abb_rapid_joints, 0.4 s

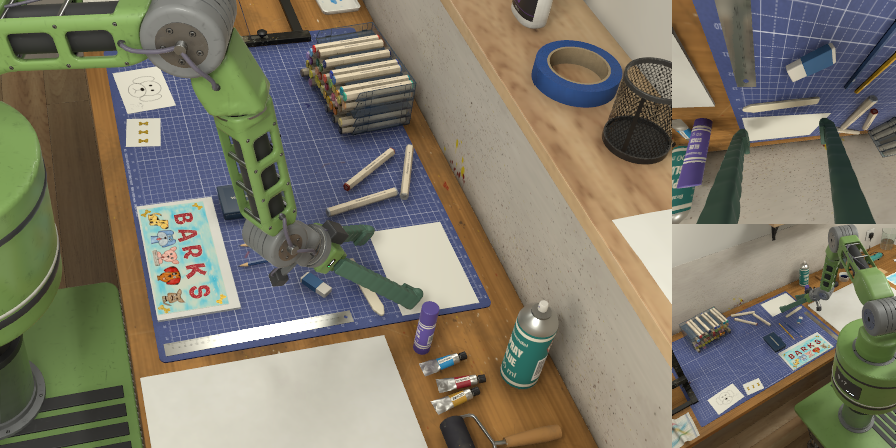R joints 111 72 96 -47 -41 16, -38 -726 50, 24 -73 -64, 96 26 6, 140. Torso joints 104. Camera -1093 -233 1306, 66 -24 -71, -27 -96 8
MoveAbsJ [110.6,71.7,96.2,-47.0,-41.2,16.2], vmax, fine, tool0;
g_MoveTo 140.0;
Set_torso [104.0];

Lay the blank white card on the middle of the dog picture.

MoveAbsJ [110.3,73.0,95.2,-46.2,-41.4,15.5], vmax, fine, tool0;
